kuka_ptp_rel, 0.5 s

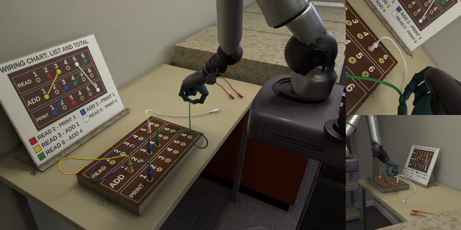R joints -20 39 -33 141 -30 -40 18, 395 -49 127, 2 -16 -99, 99 16 0, 1, tips 18 36 106, 18 58 108, 7 45 63, -10 43 56, -22 42 51. Torso joints 794. Base. Camera 4 734 612, 44 -73 -52, -85 -52 0

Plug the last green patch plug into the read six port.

PTP_REL {A1 15.88, A2 4.62, A3 10.54, A4 -16.93, A5 -37.97, A6 -4.75, A7 31.16}
GRIP(0.0)
